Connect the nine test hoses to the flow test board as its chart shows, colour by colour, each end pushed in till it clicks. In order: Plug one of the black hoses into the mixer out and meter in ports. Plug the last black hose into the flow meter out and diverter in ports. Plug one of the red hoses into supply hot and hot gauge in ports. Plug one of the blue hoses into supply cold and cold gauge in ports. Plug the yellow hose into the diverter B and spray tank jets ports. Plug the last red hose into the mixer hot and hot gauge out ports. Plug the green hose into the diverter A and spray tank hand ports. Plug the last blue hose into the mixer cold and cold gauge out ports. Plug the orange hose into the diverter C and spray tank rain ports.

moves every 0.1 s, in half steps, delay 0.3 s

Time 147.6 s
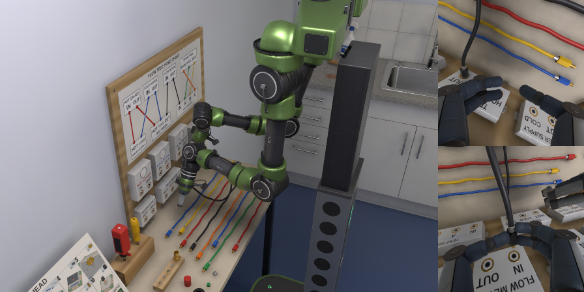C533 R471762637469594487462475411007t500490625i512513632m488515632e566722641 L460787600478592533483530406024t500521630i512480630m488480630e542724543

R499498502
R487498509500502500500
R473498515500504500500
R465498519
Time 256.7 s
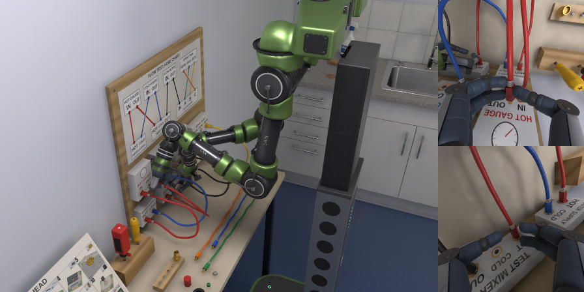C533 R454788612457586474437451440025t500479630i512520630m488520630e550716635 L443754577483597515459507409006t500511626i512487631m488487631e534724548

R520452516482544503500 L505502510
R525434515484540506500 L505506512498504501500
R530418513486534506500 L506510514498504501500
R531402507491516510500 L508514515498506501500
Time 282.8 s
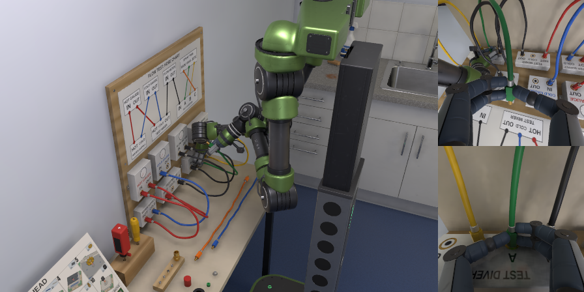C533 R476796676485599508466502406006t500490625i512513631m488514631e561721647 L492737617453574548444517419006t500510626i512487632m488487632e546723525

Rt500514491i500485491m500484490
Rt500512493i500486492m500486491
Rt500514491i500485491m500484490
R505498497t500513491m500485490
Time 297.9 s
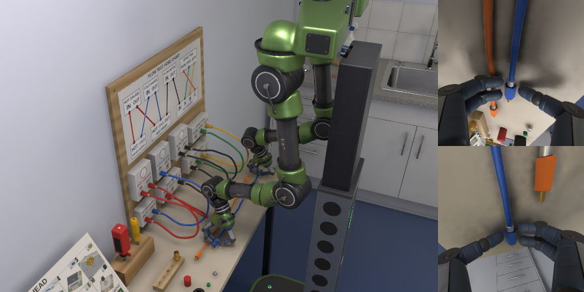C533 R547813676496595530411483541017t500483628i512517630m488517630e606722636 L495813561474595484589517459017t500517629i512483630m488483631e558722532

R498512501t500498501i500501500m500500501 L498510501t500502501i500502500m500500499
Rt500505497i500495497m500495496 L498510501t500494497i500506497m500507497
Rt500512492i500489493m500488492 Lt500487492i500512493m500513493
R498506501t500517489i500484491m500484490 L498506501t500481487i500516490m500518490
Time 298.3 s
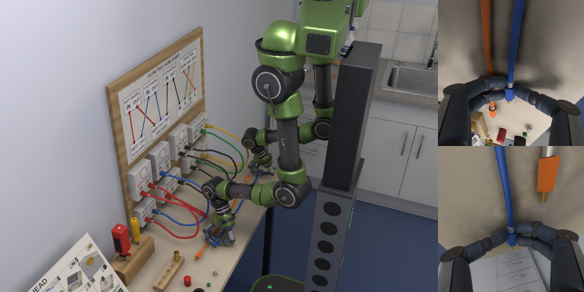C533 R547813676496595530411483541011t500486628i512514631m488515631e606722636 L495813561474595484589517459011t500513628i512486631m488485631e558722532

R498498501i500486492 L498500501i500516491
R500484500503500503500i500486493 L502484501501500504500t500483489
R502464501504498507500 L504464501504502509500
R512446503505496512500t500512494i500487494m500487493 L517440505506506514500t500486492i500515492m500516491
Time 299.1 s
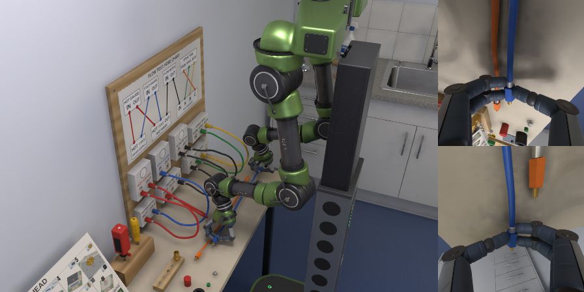C533 R548806677490594532411477539007t500490625i512514630m488514631e612721633 L497805563467594488587524457006t500510625i512486631m488486631e563720526

R519434493498474508500t500511494i500487493m500487493 L543396566524524509500t500485490i500517490m500517490
R505438483498472508500t500513492i500486491m500486491 L523402581527522506500m500517489
R492440471496470507500t500510495i500488493m500488493 L504412595530520504500
R480444461495468509500 L483428603530520504500
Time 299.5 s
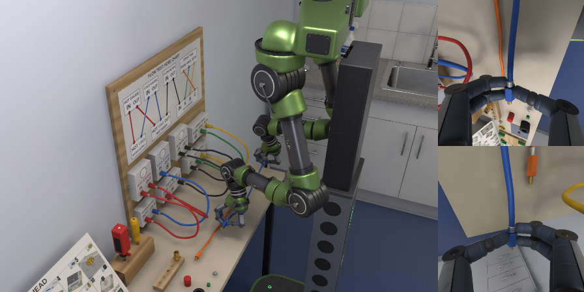C533 R553795677480593529409471529007t500489625i512513631m488513631e621716626 L506788570460591501578535449006t500510625i512487631m488486631e566715512

R471448454497466510500 L464442610527520506500
R466456451497466510500 L444458609521522506500t500487492i500514491m500515491
R463460448497466510500 L426472608514524508500t500490495i500512493m500513493
R462464445495468509500 L411488599505526510500
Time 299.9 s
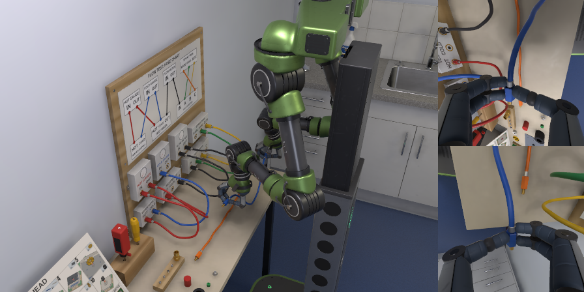C533 R550785671471593523407467513007t500489626i512513631m488513631e628714626 L505775587458589520571546447006t500510625i512487631m488486631e562717512

R460466445495468509500 L401500590499530512500
R460468445497470510500 L394510580490532512500t500488493i500513492m500514492
R460472445497472510500 L393516567485536510500t500486491i500515491m500515490
R461474447497474510500 L399520556479538509500t500485490i500516490m500517489
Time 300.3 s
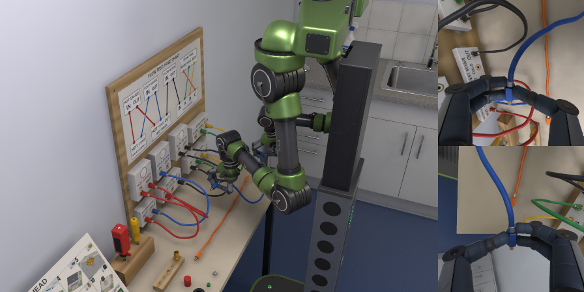C533 R543779662462591515407462496007t500489626i512513631m488513631e632713634 L491772604458585531560552439006t500510626i512487631m488486632e553722527

R464476452498474508500 L408522544475538507500t500484489i500517490
R466478457498476508500 L420524533473538507500
R467480462498478508500 L433526524471538506500
R467482463498480508500 L443526517472538504500
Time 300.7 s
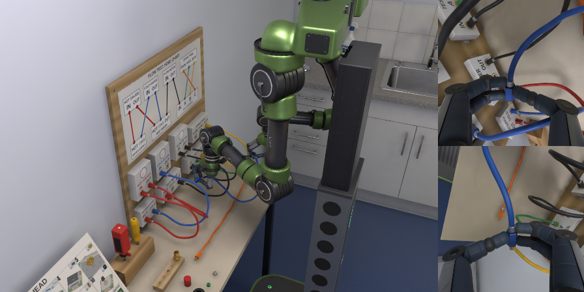C533 R537774653456589508411458482007t500489626i512513631m488513631e632713642 L474775615460586531543548423006t500510626i512487631m488486632e542724543

R468482466498482506500 L452526513472540502500
R470482468498484506500 L462526510473540501500
R469482470498484506500 L471526506471540498500
R468484472498484506500 L478526504473540499500
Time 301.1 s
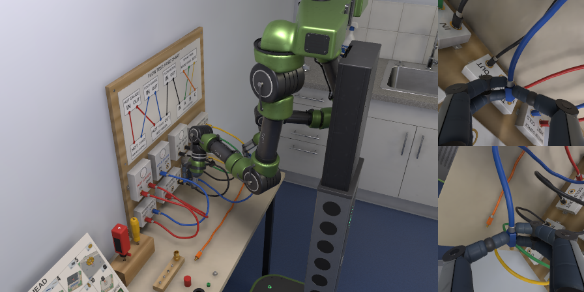C533 R531771647452588501416454472007t500489626i512513631m488513631e629715647 L463780619464590526522535409006t500510626i512487631m488486632e534724554

R468484474500486506500 L485528502473540499500
R465484476500486506500 L494530500476540497500
R465484477500488506500 L500530500476542497500t500487492i500515491m500515491
R465484477500486506500 L505532497478542496500t500489494i500512493m500513492
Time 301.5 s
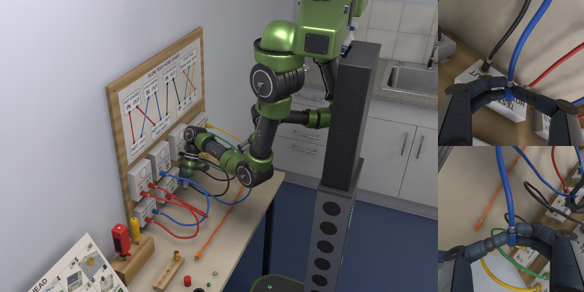C533 R525768643449586496420451465007t500489626i512513631m488513631e625717649 L459785620471594519500519402006t500510626i512487631m488486632e529722559

R462484479501488504500 L509534496478544496500
R462484479501488504500 L513534498483542495500
R462484479501488504500 L519534499485542496500
R468484482499490504500 L519530499487536496500
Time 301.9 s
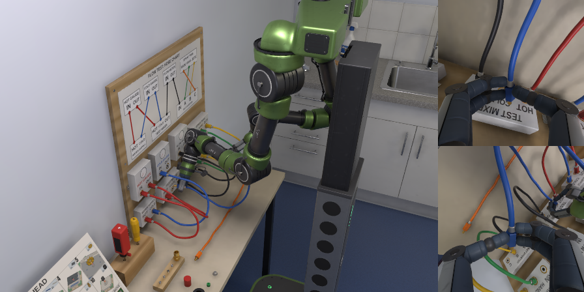C533 R519766639447584493425449459007t500489626i512513631m488513631e620719649 L459791619477597512476507403006t500510626i512487631m488486632e528722562

R477488487 L515522498490528497500
R488492492499496502500 L511514499494518498500
hold
hold
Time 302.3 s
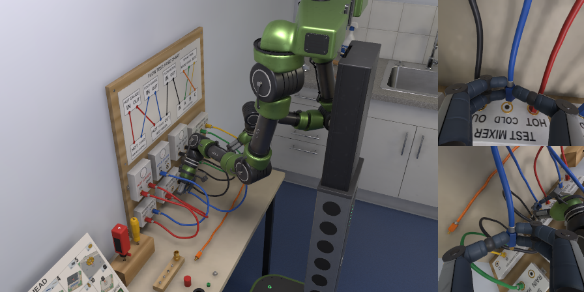C533 R513763636446583490428447454007t500489626i512513631m488513631e615720649 L462796619482598508456499410006t500510626i512487631m488486632e529722562

R501498498
hold
hold
hold
hold
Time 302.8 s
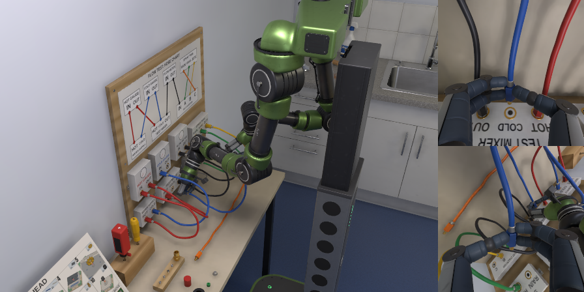C533 R512763636445583489429447454007t500489626i512513631m488513631e614721649 L462797619482598508452499412006t500510626i512487631m488486632e529722562

R503500497 L501498496
hold
hold
L502498499
L502498499
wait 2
L486496504499498498500
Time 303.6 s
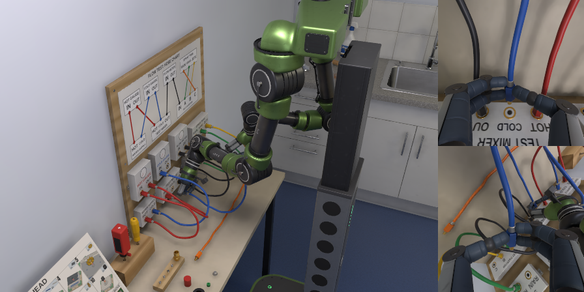C533 R512763636445583489429447454007t500489626i512513631m488513631e614721649 L462797619482598508452499412006t500510626i512487631m488486632e529722562

L474494511499498496500
L465494515499498496500
L466496515
L470498512
L474498509
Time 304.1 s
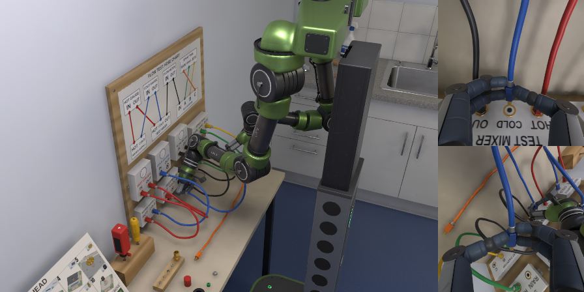C533 R512763636445583489429447454007t500489626i512513631m488513631e614721649 L459796621484598507453499412006t500510626i512487631m488486632e526721565

L484498506
hold
Lt500487492i500514491m500515491
R501498498 Lt500486490i500516490m500516490
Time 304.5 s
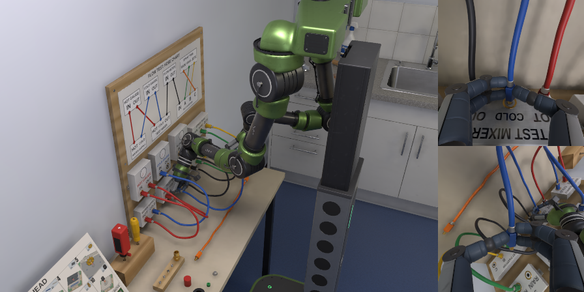C533 R512763636445583489429447454007t500489626i512513631m488513631e614721649 L455796623485599507453499412006t500510626i512487631m488486632e523719568

Lt500484489i500517489m500518489
hold
L491496504
L483496508
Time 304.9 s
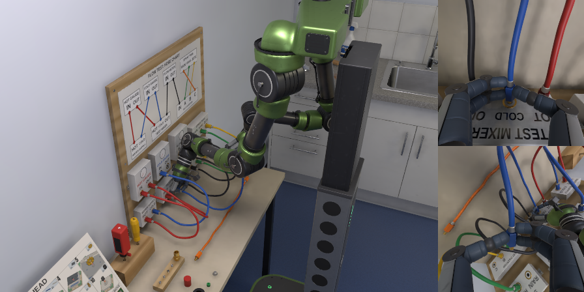C533 R512763636445583489429447454007t500489626i512513631m488513631e614721649 L454796623485599507453499412006t500510626i512487631m488486632e522719568

L474496511
L469496514
L469494514
hold
L486496506
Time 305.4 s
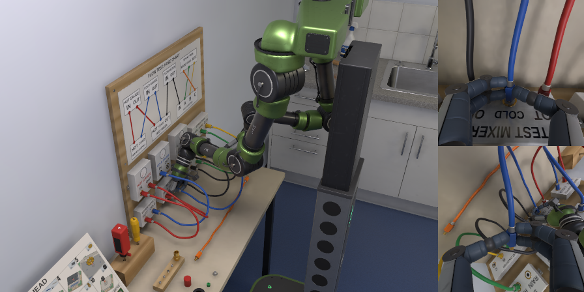C533 R512763636445583489429447454007t500489626i512513631m488513631e614721649 L453797623485599507453499412006t500510625i512487631m488486632e521718570

L500496500
L507498498
L509498496
hold
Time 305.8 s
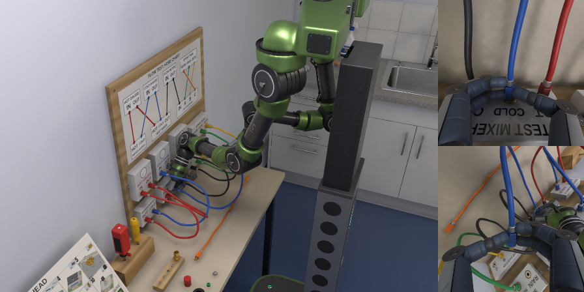C533 R513763636445583489429447454007t500489626i512513631m488513631e614721649 L452796624485599507453499412006t500510625i512487631m488486632e520718571

hold
Lt500487492i500515491m500515490
Lt500488493i500513492m500514491
L505498497i500514492m500515491
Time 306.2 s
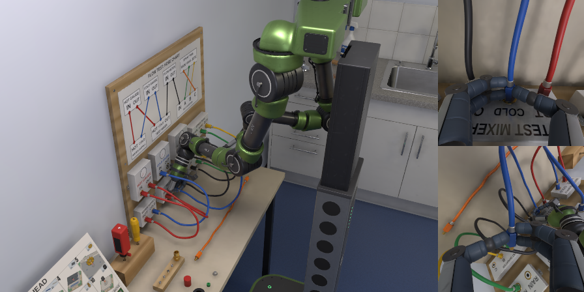C533 R512763636445583489429447454007t500489626i512513631m488513631e614721649 L452796624484598507453499412006t500510626i512487631m488486632e521718570

L502498499t500493496i500509494m500510493
L501498498t500503501i500500498m500501497
Lt500510503i500494499m500495498
Lt500511504i500493499m500494499
L502494499t500511504i500493500m500493500
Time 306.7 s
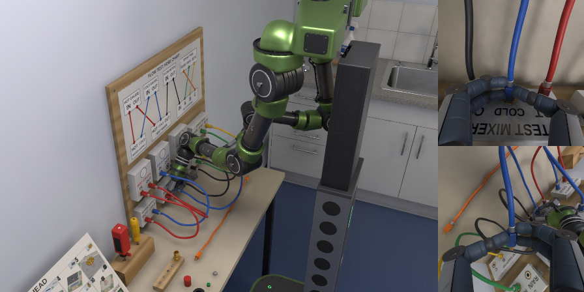C533 R512763636445583489429447454007t500489626i512513631m488513631e614720649 L452796624484599507453499412006t500510626i512487631m488486632e521718570

L505484497t500505501i500496500m500497500
L514464496t500501500i500499500m500499500
R504498493500498500500 L524444490498502501500
R509496484502494501500 L537420488495508505500
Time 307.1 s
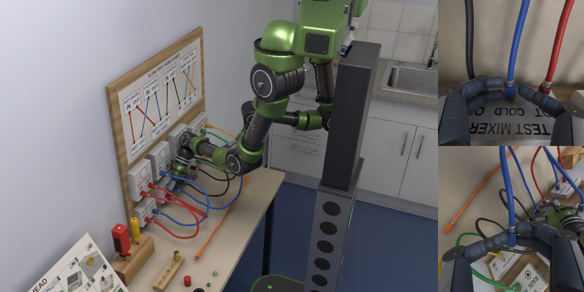C533 R512763636445583489429447454007t500489626i512513631m488513631e614721649 L452796624484599507453499412024t500522630i512480630m488480631e521718570

R515494471502490501500 L547400488493514510500
R520492458499486502500 L554386484492516512500
R526492447498482501500 L556378479494514513500
R531494436496476501500 L552380465501508513500
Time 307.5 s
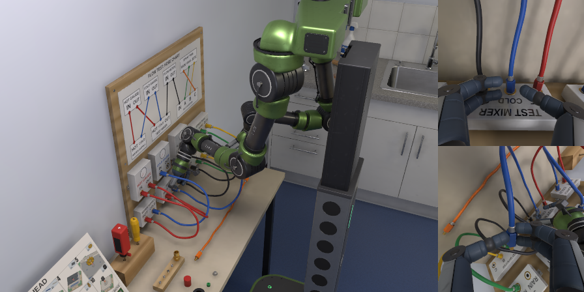C533 R513763635445583489430447452007t500489626i512513631m488513631e614720650 L456786622483598506451497413025t500522630i512480630m488480630e527721565

R531496428496470499500 L548386449510500509500
R526498422494466498500 L538406432519488505500
R516496421494464498500 L528426416529480502500
R498496429494464498500 L516454407532472499500
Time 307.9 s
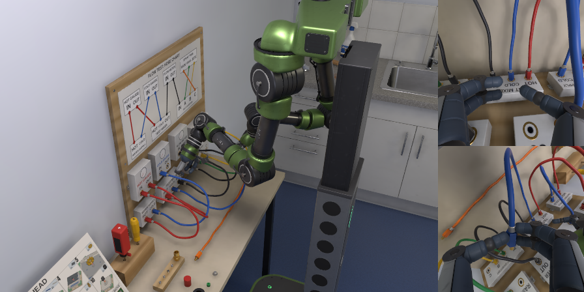C533 R517762626446582482436446446007t500489626i512513631m488513631e615720655 L465766618476597506446492417024t500522630i512480630m488480630e534723556

R476494439496464499500 L510476401535468495500
R447492454500468500500 L508496398533466493500
R422490467503470503500 L512506399531464492500
R397488481507474504500 L517512403527464493500
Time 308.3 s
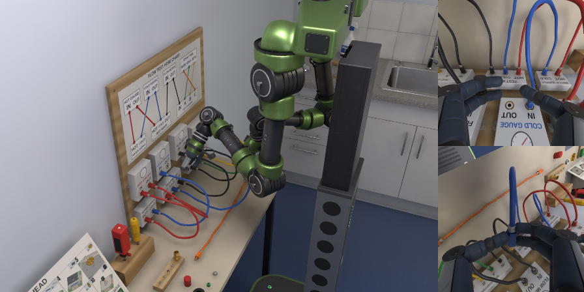C533 R518761613452582469447445435007t500489626i512513631m488513631e611721656 L469755605474595518456505411024t500522630i512480630m488480630e542724543

R381488495510478503500 L524514409523464494500
R369490506514482502500 L531516421516468496500
R366492516516486501500t500512493i500486492m500486492 L533514435511470497500
R365498522520488497500t500514491i500485491m500485491 L533514451509472496500
